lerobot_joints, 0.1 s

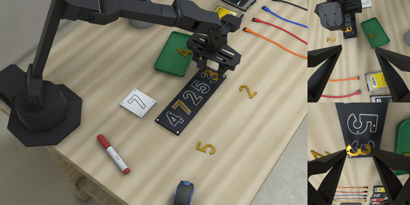R joints 53 29 85 5 61 -43, 345 -66 841, 1 13 -99, -100 -7 -2, 48. L joints 48 -2 112 39 43 108, 283 90 975, 1 -66 -75, -99 9 -10, 66. Camera 705 -654 1645, -42 40 -81, 74 67 -5
{"right_j1.pos": 53.1, "right_j2.pos": 28.8, "right_j3.pos": 84.6, "right_j4.pos": 4.8, "right_j5.pos": 60.6, "right_j6.pos": -43.2, "right_grip.pos": 72, "left_j1.pos": 48.0, "left_j2.pos": -2.2, "left_j3.pos": 112.2, "left_j4.pos": 39.2, "left_j5.pos": 43.4, "left_j6.pos": 107.8, "left_grip.pos": 100}

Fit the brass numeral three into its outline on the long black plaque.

{"right_j1.pos": 52.9, "right_j2.pos": 28.4, "right_j3.pos": 86.0, "right_j4.pos": 6.2, "right_j5.pos": 58.8, "right_j6.pos": -44.6, "right_grip.pos": 57, "left_j1.pos": 48.0, "left_j2.pos": -2.2, "left_j3.pos": 112.2, "left_j4.pos": 39.2, "left_j5.pos": 43.4, "left_j6.pos": 107.8, "left_grip.pos": 100}
